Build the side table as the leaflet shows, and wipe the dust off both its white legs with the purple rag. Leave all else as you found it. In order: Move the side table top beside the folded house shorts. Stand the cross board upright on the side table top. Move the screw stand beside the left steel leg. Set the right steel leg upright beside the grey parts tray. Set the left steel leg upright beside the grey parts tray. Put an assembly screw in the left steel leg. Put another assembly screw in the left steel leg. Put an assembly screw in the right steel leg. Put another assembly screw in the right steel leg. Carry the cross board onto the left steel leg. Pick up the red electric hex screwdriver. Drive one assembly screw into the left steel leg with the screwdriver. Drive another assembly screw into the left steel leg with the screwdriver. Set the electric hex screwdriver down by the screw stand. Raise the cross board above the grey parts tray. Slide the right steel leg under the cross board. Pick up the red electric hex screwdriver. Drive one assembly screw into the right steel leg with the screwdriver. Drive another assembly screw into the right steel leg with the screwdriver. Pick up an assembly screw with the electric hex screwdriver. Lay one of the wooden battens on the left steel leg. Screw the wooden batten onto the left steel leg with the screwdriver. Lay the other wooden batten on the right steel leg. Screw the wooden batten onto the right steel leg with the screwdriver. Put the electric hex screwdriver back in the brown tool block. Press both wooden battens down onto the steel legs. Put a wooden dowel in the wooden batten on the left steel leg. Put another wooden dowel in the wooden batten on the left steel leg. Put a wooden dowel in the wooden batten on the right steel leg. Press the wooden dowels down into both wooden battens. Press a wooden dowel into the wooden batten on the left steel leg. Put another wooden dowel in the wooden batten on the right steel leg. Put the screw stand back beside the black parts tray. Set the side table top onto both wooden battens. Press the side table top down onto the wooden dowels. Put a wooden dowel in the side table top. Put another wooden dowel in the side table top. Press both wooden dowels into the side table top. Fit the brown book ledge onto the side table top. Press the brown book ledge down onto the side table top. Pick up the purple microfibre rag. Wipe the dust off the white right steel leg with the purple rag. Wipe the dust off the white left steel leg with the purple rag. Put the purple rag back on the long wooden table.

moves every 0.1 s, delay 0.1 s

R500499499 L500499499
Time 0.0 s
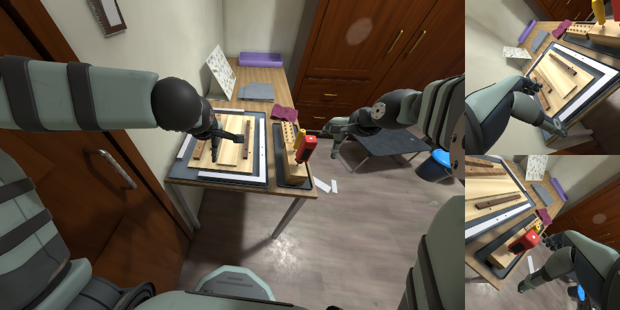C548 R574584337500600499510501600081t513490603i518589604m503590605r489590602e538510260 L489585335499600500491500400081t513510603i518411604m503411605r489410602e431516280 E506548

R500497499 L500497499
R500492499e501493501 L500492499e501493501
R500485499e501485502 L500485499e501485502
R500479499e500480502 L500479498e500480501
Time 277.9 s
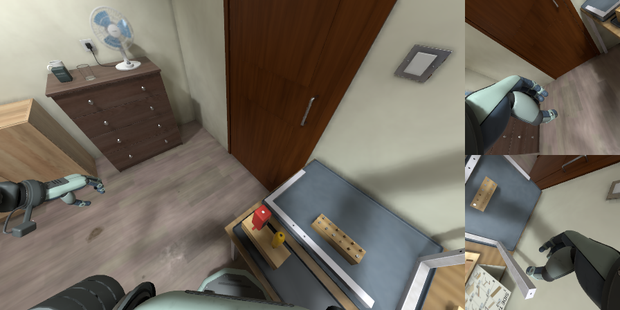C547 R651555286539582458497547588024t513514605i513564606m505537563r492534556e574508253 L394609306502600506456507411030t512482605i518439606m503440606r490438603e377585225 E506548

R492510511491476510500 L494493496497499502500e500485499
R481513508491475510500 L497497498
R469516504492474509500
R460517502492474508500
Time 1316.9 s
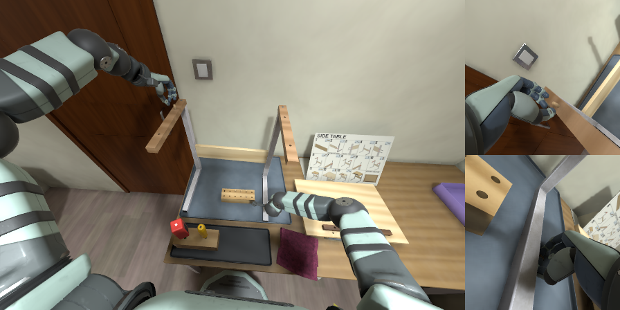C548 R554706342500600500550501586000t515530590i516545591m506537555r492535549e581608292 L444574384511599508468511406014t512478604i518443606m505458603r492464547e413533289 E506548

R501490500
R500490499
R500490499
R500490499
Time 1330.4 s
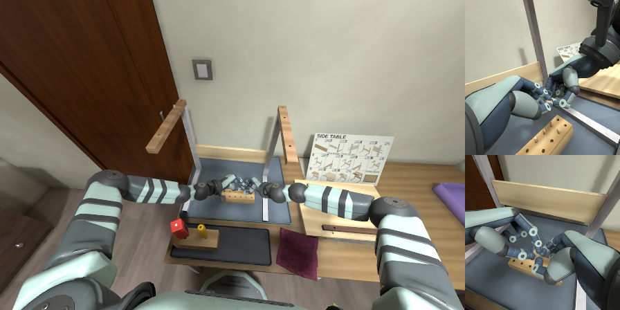C548 R514665344430571496512517598000t515530591i516546592m506538554r492536548e599596286 L512662344570571494463530412000t512467603i519453605m505457603r492464547e417594305 E506548

hold
Rt500499500i500501500
Rt500498500i500501500
Rt500495500i499505500
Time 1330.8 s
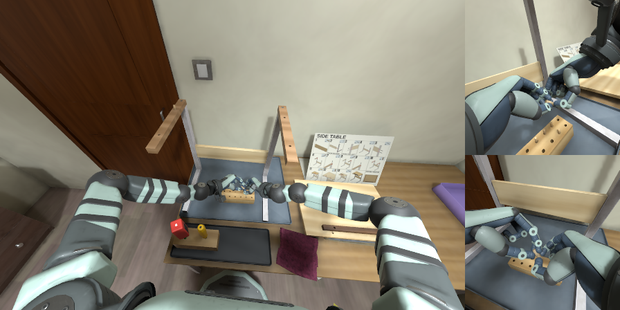C548 R514665344430571496512517598002t514528590i516547592m506538554r492536548e599596286 L512662344570571494463530412000t512467603i519453605m505457603r492464547e417594305 E506548

Rt500492501i499512499m500499504r500499504
Rt499491501i498512499m500500505
Rt499495500i499507500m500500505r500499505
Rt500499499m500500505r500499504
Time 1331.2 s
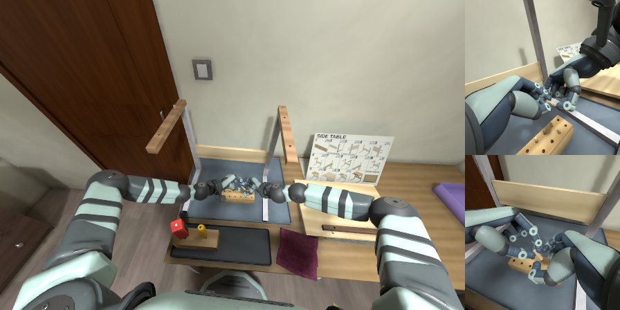C548 R514665344430571496512517598015t514520591i514558591m506537558r492535551e599596286 L512662344570571494463530412000t512467603i519453605m505457603r492464547e417594305 E506548

Rr500499503
Lt503493498m500502499
Rr500500501
hold
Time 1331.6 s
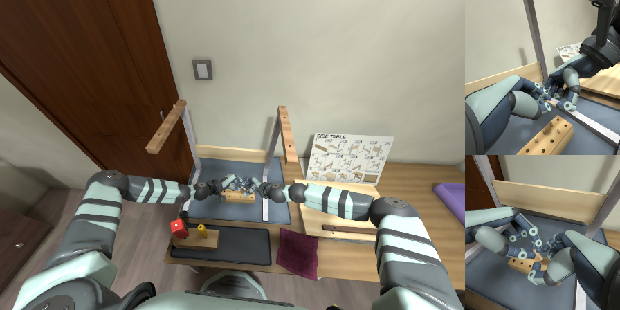C548 R514665344430571496512517598015t514520590i514559592m506537562r492534555e599596286 L512662344570571494463530412000t512467603i519453605m505457603r492464547e417594305 E506548

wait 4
R501500499
R502501499
R505503498
R509502498
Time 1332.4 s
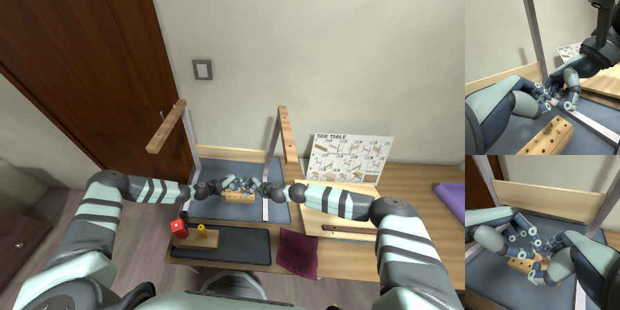C548 R514665344430571496512517598015t514520590i514559592m506537562r492534555e599596286 L512662344570571494463530412000t512466603i519453605m505458603r492464547e417594305 E506548

R513497499e508500494
R516491499
R518489499
R515489500
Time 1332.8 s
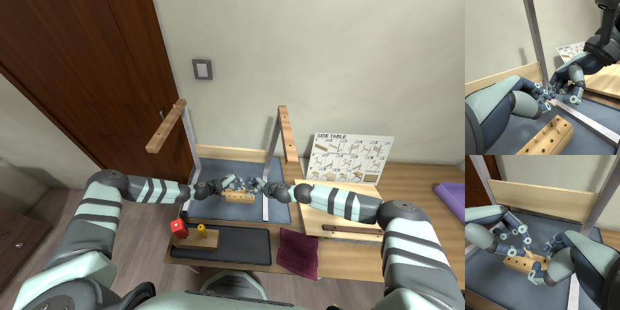C548 R520663344430571497512517598015t514520590i514559592m506537562r492534555e604594283 L512661344570571494463530412000t512466603i519453605m505458603r492464547e416593305 E506548

R510493499
R505496499
hold
hold
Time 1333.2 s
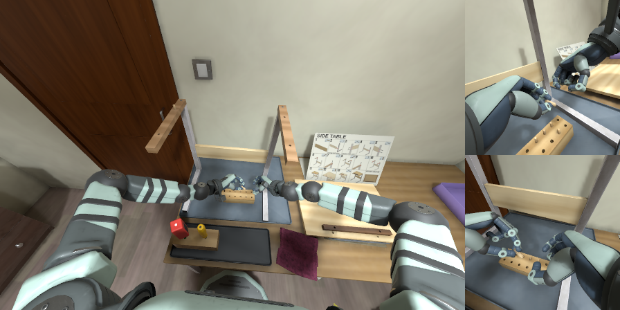C548 R524661344430571497512517598015t514520590i514559592m506537562r492534555e606593281 L512661344570571494463530412000t512466603i519453605m505458603r492464547e416593305 E506548

hold
Rt500499501i500501502m500500501
Rt500495507i500507508m499500510
Rt500484513i501518513m498510528
Rt501476512i504525510m499535539
Rt499475506i504520504m500547531
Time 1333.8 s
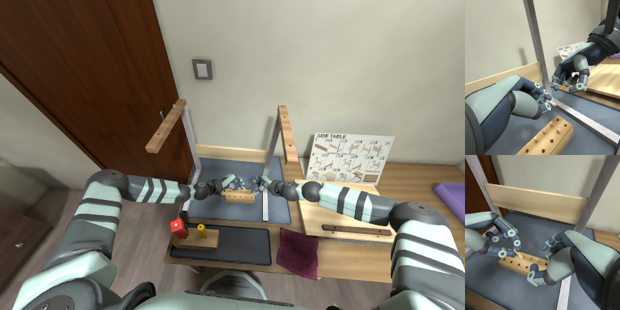C548 R524661344430571496512517598034t514510601i514573604m504540583r492534555e606592281 L512661344570571494463530412000t512466603i519453605m505458603r492464547e416593305 E506548

Ri505510499m502541514
Rt498493499i503503499m502524502
hold
hold
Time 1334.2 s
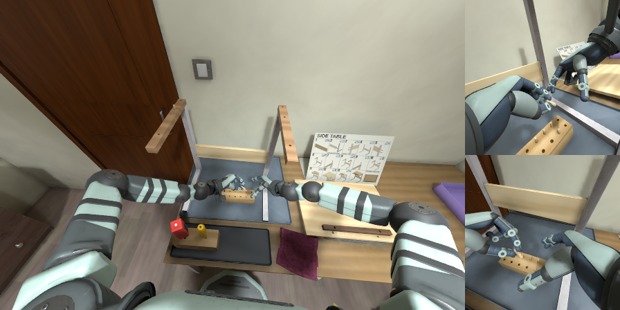C548 R524661344430571496512517598081t513490603i519586605m505588606r492534555e606592281 L512661344570571494463530412000t512466603i519453605m505458603r492464547e416593305 E506548

Rm500501500
Rt500503501i501498500m500496500 L499497498
Rt500506501i501494500m500493500 L497494495500499501500
Rt500509501i500492500m500490500 L493485490501497504500
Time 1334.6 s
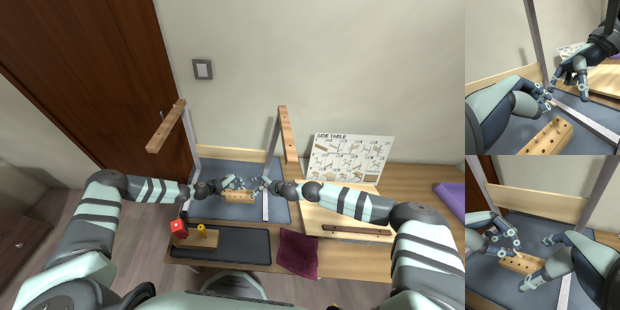C548 R524661344430571496512517598079t513492604i520583606m506586605r492534555e606592281 L511660343570572495463530412000t512466603i519453605m505458603r492464547e415592305 E506548

Rt500511500i500493499m500490500 L489472482502495508500
Rt500511500i500493499m500489500 L484462476502494511500
Rt500511500i500491500m500489500 L482456474503493512500e477463489
Rt500511500i500490500m500489500e499500501 L482453480502494512500e481460488
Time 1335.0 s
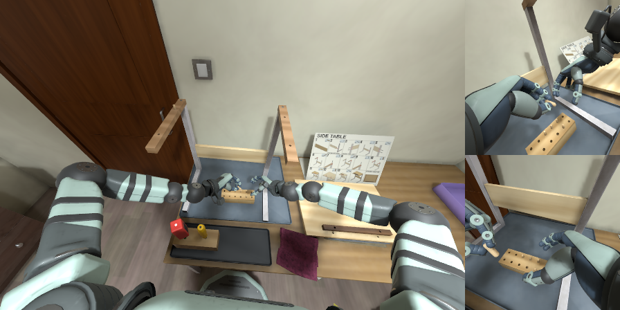C548 R524661344430571496512517598054t513506605i520572605m506573605r492534555e606593281 L504645335558581504467528410000t512466603i519453605m505458603r492464547e406579301 E506548

Rt500511500i500489500m500489500 L483451490501496511500
R500500500501499499500t500511500i500489500m500489500 L483450499500498511500
R500500500502498498500t500510500i500489500m500489500 L482449505500499511500
R500500498504495495500t500508500i500495500m500495500 L481448508500499512500
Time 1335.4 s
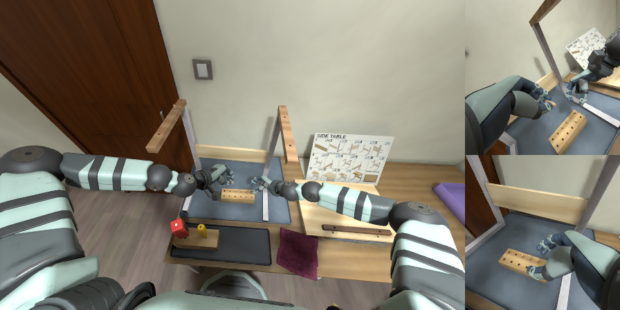C548 R524661344431572496511515598027t512519605i520558606m506559606r492534555e606592282 L496624334544589507466524409000t512466603i519453605m505458603r492464547e402558295 E506548

R500500496508490490500t500503500i500496500m500496500 L482448508499498512500
R500501496511486487500m500498499 L482447508499498511500
R501502496512484485500t501505499i500496499m500496499r500500499 L482447508500499511500e502468480
R499504498512484484500t500500499i500499500m500499500r500500501 L482447508500499511500
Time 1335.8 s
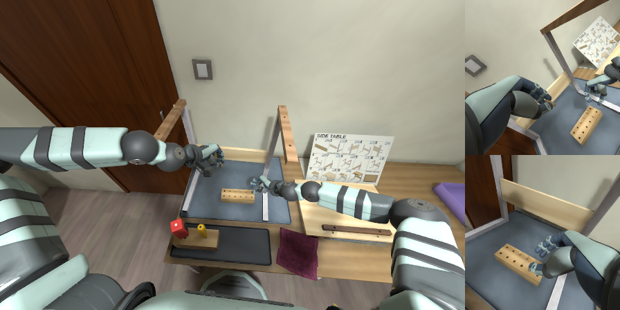C548 R525662343446584496493500600019t513523605i520554605m506554605r492534555e605590283 L487602338529595508465518408000t512466603i519453605m505458602r492464547e403540286 E506548

R497506502511485483500t500501500i500501500e490497510 L482448509500499511500
R495510506509485481500r500500501e483499515 L483448509500499511500
R493513510509485480500i500501500 L483448508500499511500
R491513515507485480500 L480452507500499510500
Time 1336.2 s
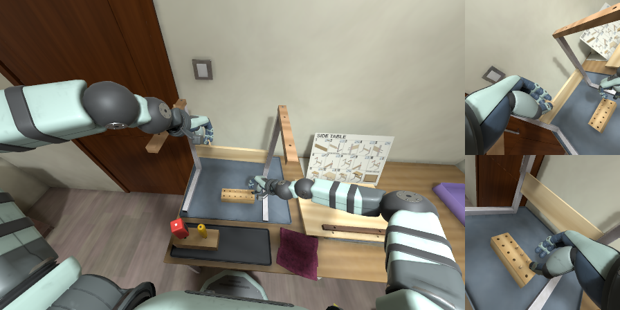C548 R524666345468595499472491595018t513524604i520555605m506554605r492534556e601589287 L480582342515599508464513408000t512466603i519453605m505458602r492464547e405531280 E506548

R490513519504485481500 L477457507501499509500
R489513521502487483500 L469469507502500507500
R490517519500489486500 L458486505503501504500
R492520514499492491500 L450498504504502501500
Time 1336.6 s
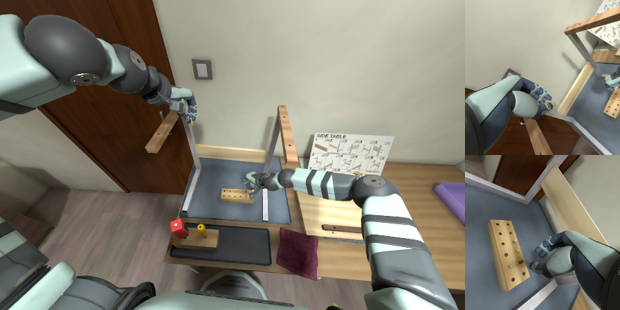C548 R520674354496600500448498586018t513524604i520555605m506554605r492534556e583587298 L465566346503599510463511408000t512466603i519453605m505458602r492464547e404525271 E506548

R495523506500496496500 L447504504504502500500t501494498e466530491
R499521501 L451508503504502500500e468534495
R502514499 L459511502503502501500e474530494
R502506499500500500500 L473514501503501501500
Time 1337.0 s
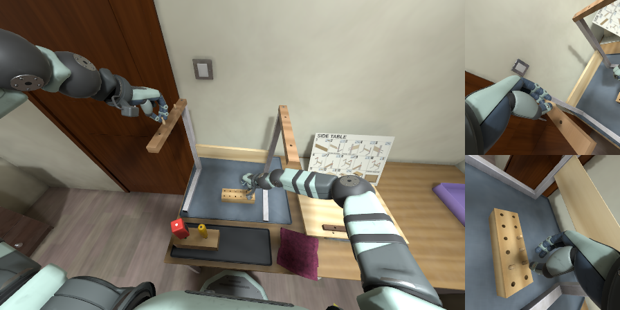C548 R520682356500600500445500584018t513524604i520555605m506554605r492534556e579592299 L446569348504599515460515410000t512466603i519453605m505458602r492464547e394536268 E506548

R502502499 L488517500
R501500498 L497515499
L501510498
L501504498
